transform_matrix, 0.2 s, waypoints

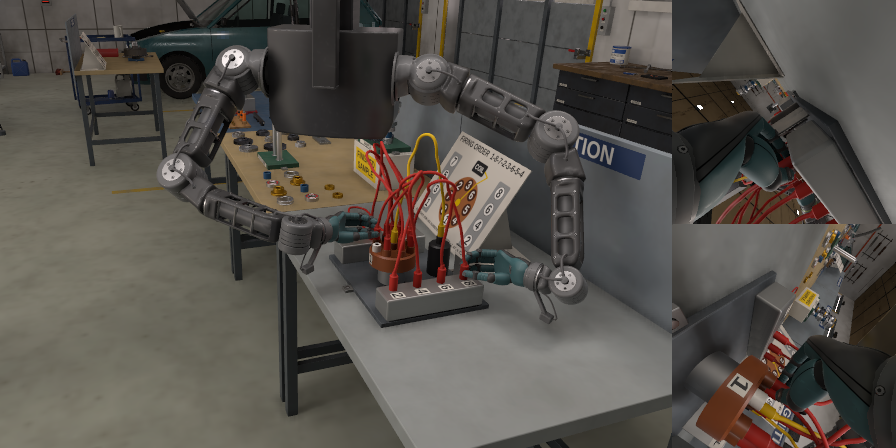R 222 153 930, -27 96 -11, -96 -27 -8, 9, tips 14 38 123, 18 62 126, 3 62 126, -12 55 122. L 280 382 885, 18 -98 -5, 98 18 0, 12, tips 14 -33 124, 20 -61 126, 4 -61 126, -12 -55 122. Base. Camera 1501 315 1500, -90 -18 -39, -20 98 2
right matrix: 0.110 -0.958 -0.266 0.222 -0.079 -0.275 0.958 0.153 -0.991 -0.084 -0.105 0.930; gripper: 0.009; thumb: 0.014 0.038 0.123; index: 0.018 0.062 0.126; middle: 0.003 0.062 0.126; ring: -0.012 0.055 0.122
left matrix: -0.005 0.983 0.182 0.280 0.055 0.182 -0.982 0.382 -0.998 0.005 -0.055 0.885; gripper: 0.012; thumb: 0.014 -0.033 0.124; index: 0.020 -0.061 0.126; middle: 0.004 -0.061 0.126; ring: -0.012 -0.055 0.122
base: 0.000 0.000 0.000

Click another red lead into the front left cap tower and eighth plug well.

right matrix: 0.112 -0.959 -0.262 0.221 -0.088 -0.272 0.958 0.152 -0.990 -0.084 -0.115 0.934; gripper: 0.000; thumb: 0.020 0.071 0.107; index: 0.020 0.039 0.117; middle: 0.004 0.049 0.120; ring: -0.012 0.055 0.121
left matrix: -0.007 0.982 0.190 0.280 0.046 0.190 -0.981 0.381 -0.999 0.002 -0.047 0.887; gripper: 0.000; thumb: 0.019 -0.068 0.108; index: 0.020 -0.040 0.117; middle: 0.005 -0.047 0.120; ring: -0.012 -0.053 0.122
